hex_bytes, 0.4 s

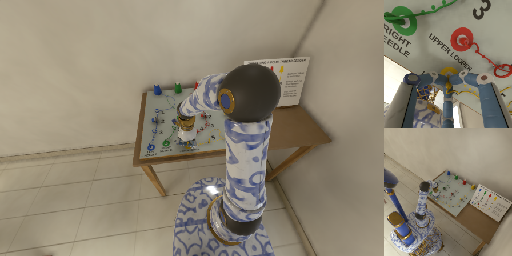R -22 629 392, 0 100 0, 95 0 30, 6, tips 0 -9 133, 10 6 132, -10 6 133. Base. Head -6 51. Camera 1426, 0 78 62, 100 0 0

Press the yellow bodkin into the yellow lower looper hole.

8057F47D881A809800FFF800800800800800800800800800800800800800800
